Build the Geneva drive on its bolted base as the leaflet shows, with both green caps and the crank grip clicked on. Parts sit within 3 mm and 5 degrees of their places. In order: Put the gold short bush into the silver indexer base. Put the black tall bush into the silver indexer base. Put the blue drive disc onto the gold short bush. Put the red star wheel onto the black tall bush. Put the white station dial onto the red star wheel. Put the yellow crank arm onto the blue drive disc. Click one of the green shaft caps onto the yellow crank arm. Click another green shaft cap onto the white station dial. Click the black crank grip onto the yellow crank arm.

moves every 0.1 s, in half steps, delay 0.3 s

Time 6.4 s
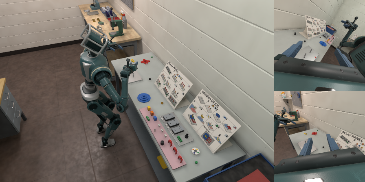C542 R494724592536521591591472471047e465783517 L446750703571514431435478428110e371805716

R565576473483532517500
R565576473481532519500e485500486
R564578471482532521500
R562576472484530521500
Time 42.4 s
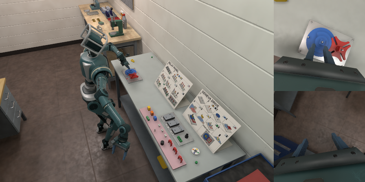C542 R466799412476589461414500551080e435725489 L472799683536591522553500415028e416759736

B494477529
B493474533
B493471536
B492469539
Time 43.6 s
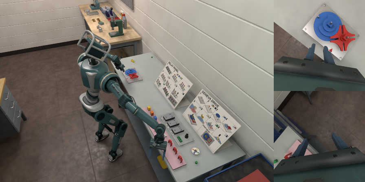C542 R538799410490589455402500521080e483725473 L455799668527591533578500437028e385759700

B491464544
B492466541
B493468540
B493471536
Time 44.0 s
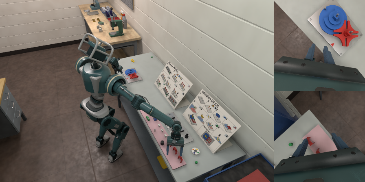C542 R568799417497589454400500507080e505725471 L449799660522591536586500449028e376759682

B493474533
B494477529
B495480525
B496483521
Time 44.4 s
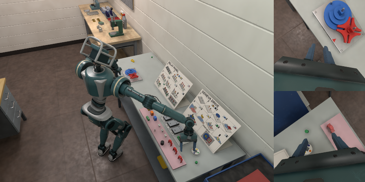C542 R591799425502589454400500495080e523725472 L446799654518591539591500459028e370759667

B497487516
B498492510
B498496505
hold
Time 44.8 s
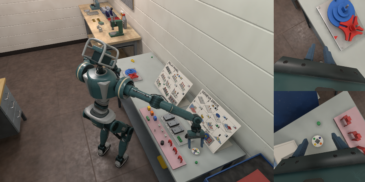C542 R604799431505589454401500489080e533725473 L444799650515591540594500465028e368759658

hold
hold
hold
hold
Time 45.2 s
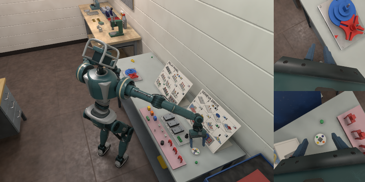C542 R606799432505589454401500488080e534725473 L444799649515591540594500466028e368759657

R500512500
R503528501
R506548504
R506562506500500500490
R506566504
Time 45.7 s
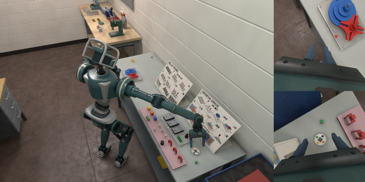C542 R606801432505589454401500488080e535727474 L444799649515591540594500466028e368759657

R505558502500500500486
R503542501
R503526501
hold
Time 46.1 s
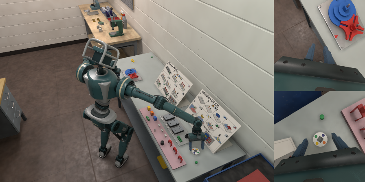C542 R607814432505589455401500488080e539734478 L444799649515591540594500466028e368759657

R501504502
hold
R500500500499500498460
R499500498499500498460
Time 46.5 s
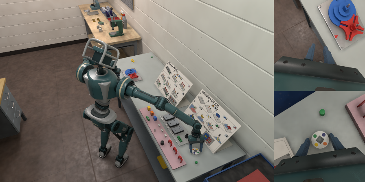C542 R608819433505589455401500488066e541737479 L444799649515591540594500466028e368759657

R500500500500500500460
R500500500501500502490
R500500500500500500490
R500500500500500500490
